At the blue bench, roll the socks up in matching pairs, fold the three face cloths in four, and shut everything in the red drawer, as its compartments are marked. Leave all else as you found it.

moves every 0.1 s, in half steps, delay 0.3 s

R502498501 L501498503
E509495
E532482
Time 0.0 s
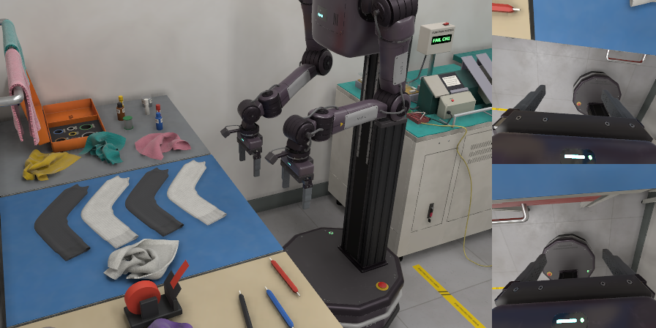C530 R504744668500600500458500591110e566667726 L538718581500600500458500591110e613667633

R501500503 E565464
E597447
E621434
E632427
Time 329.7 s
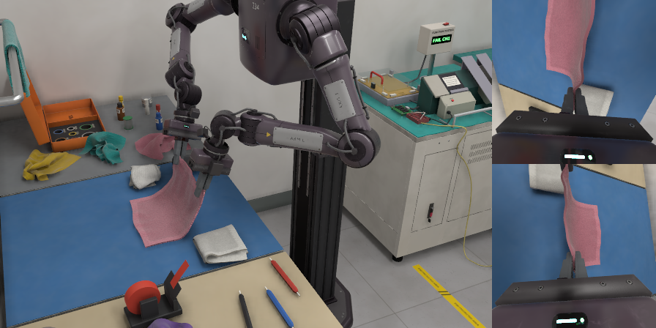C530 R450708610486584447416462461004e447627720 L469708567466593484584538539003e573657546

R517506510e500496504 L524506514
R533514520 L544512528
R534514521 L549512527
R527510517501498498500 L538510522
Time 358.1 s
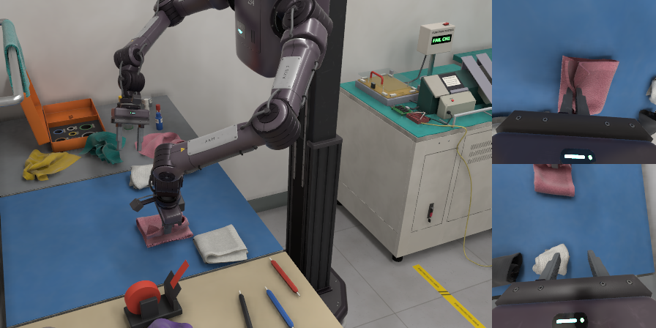C530 R409705628496587452412474459052e436621729 L447732559487595528460469586005e522633528

L510484489
L509468486
L509454486
L508448488499500502500
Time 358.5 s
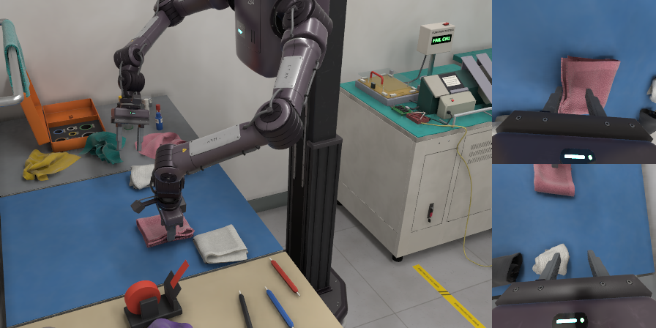C530 R409705628496587452412474459052e436621729 L448731557487595529460469586045e524632527

L502448492492502512500
L495450496488506521500
L496452500486506524500
L495456502485506526500
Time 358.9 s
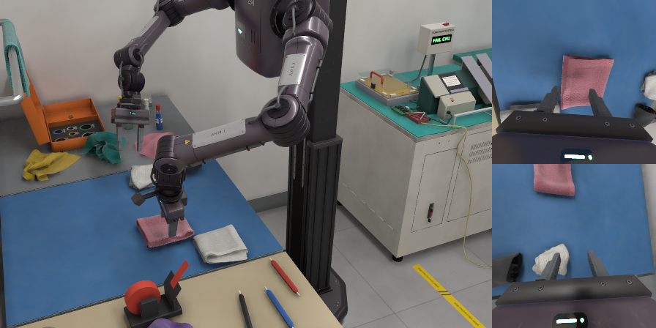C530 R409705628496587452412474459052e436621729 L449721554485595527461469587058e529627523

L494462499485506526500
L494468499487506523500
L497480501493504514500
hold
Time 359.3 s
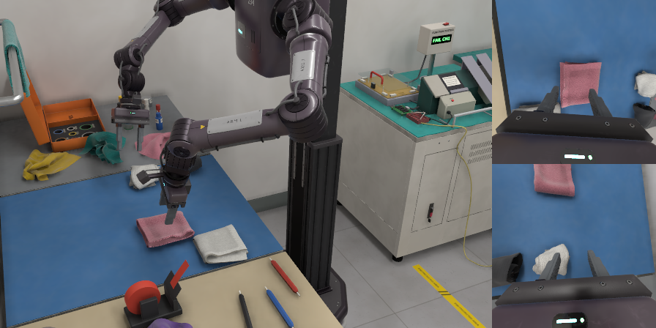C530 R410705628496587451412474459052e436621729 L448711554468593518470472591058e539623520

hold
hold
R494494499499504511500 L495494502488506507500
R487490498497506521500 L486490502475512515500
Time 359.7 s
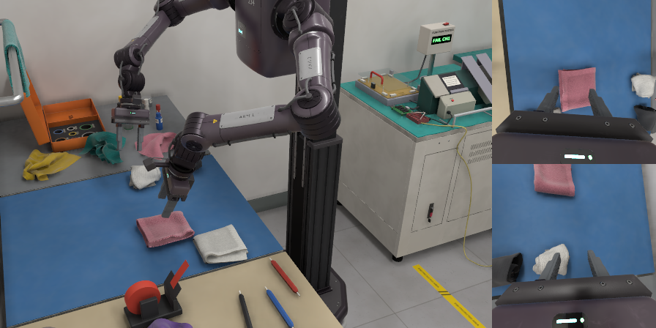C530 R410705628496587452412474459052e436621729 L447708554461591515475474593058e542622519

R486490498498506523500 L482488505470514517500e491500500
R484488497498508523500 L479486508471514515500
R480488495498508523500 L475484506470514517500
R478488496498508523500 L474486508472514518500
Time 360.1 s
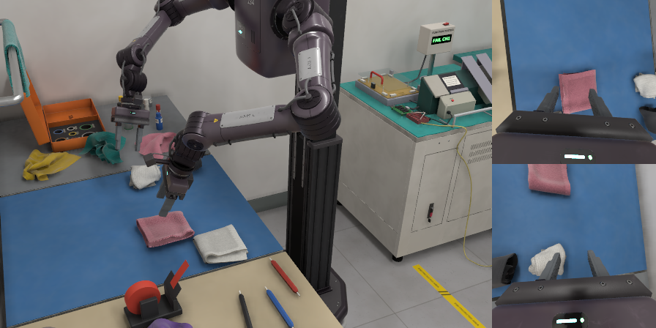C530 R408704627487586451414465462052e437621731 L444707554455589507482484597058e542622519

R480484495497508525500 L473486510473514516500
R480484495497508525500 L473482511472514518500
R478484494498506523500 L471480511470514517500
R477482493498506523500 L471480511470514517500
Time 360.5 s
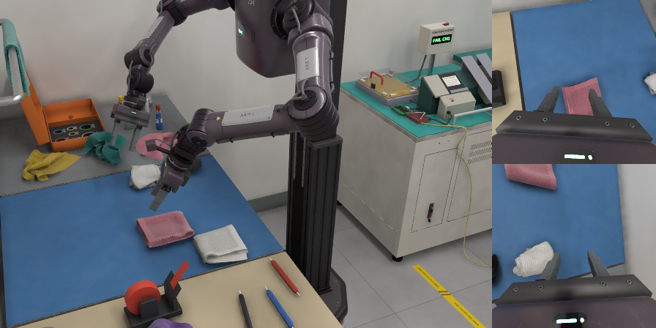C530 R403702626469581451420450468052e439621732 L438704555444583493494504600058e540623520

R477482493498508523500 L468480511472514518500
R477482493497508525500 L470480512472514518500
R477480493497506525500 L467476513472514518500
R478478494498506523500 L467476513470514517500e459502507
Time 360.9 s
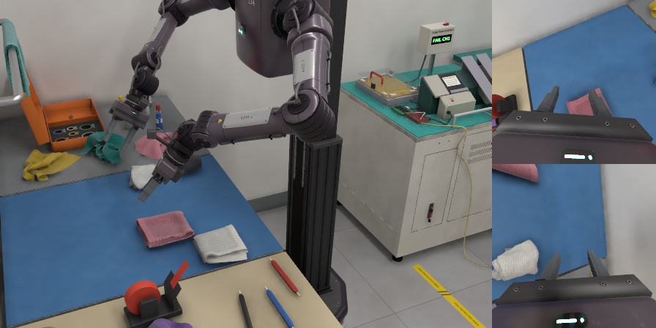C530 R397698625452573452429435473052e440623732 L431700558433572482503526597058e537625521

R477478493498508523500 L467476513470514517500
R476478495497508525500 L466474511472512518500
R476478495497508525500 L468474511472512518500
R477476493498508523500 L467472513472514518500
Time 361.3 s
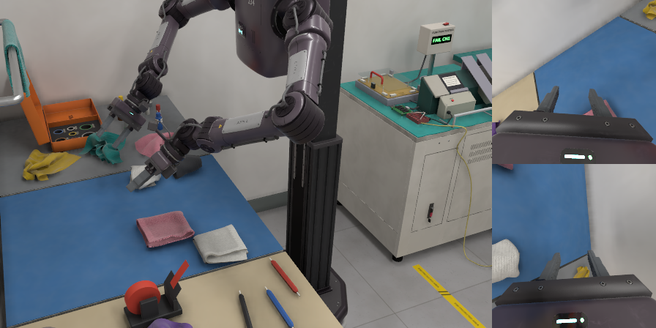C530 R392694623437562454440423477052e439625731 L424695561422558476508547588058e529626522

R477474493498508523500 L468472511472514518500
R478474494495508524500 L470472512470514517500
R478474496497506525500 L471472511470514517500
R478474496497506525500e488508465 L471472511472512518500e461500517
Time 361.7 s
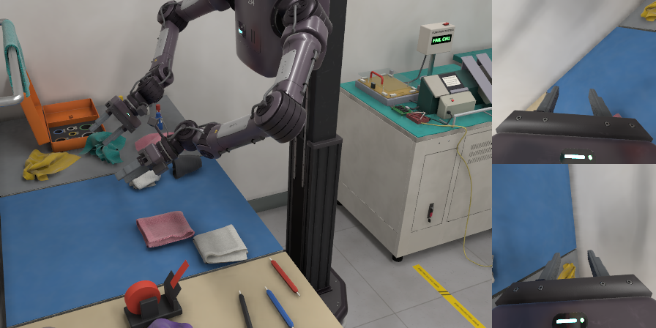C530 R386689622424549457454413481052e438627726 L416690563413542474509566575058e520627525

R478470494492502527500 L472468509471508519500
R479468492488498530500 L472466509472504522500
R478464494488494530500 L470464508471502524500
R478462496488494530500 L470460508471502524500
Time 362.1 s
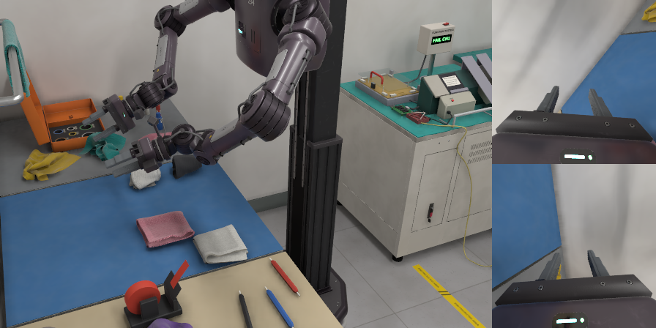C530 R381684620415533459470406486052e436629720 L409684565406524475506582557058e512628530

R478458496485494531500 L470458508471502524500e476524533
R478458496485494531500 L468456507471502524500e487532532
R478456496488494530500 L469454505471502524500e494534531
R478454496488494530500 L469454505471502524500e496532531
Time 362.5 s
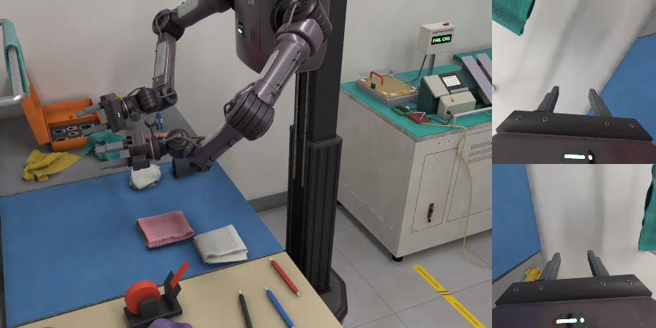C530 R375676619412509454493400494052e436632716 L402675567403501474492592537058e505632537

R479454497487494532500 L471454506471502524500e495530533
R479454497487494532503 L471454506471502524500e493528534
R481456498486494529500e507522475 L472454507472502522500e489524537
R481456498486494529500e515528474 L474456508472502522500e482518538
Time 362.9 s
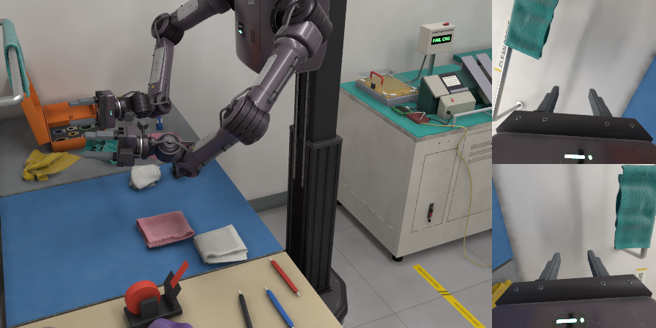C530 R369666618415484450516401504052e435634711 L394666568405478478475595516058e504639543

R485458499488494530500e515530467 L477458507471502524500e479516541
R485460499488494530500e514532460 L477460507471502524497e480518546
R487462500487494532500e518532449 L480464506471502524500e480520552
R491466500487494532500e519534436 L484468506471502524497e475518561
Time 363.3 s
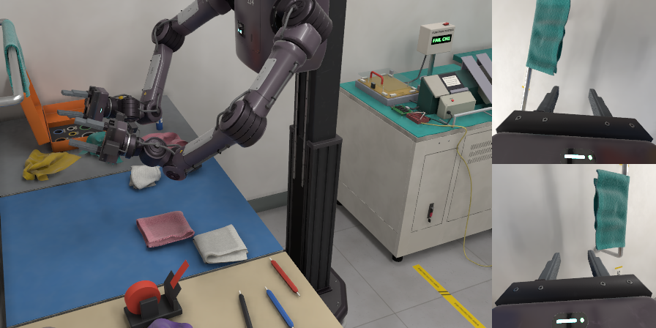C530 R364657618424460449538409515055e437639706 L387656570410458487458591496058e501643551

R496470500486494529500e523534423 L488472506474502523500e472512573
R497476501488494525500e530530404 L492476507475502521500e464506591
R502488501494496517500e526520422 L499486506483500512500
Re513508462 L505498503494500504500
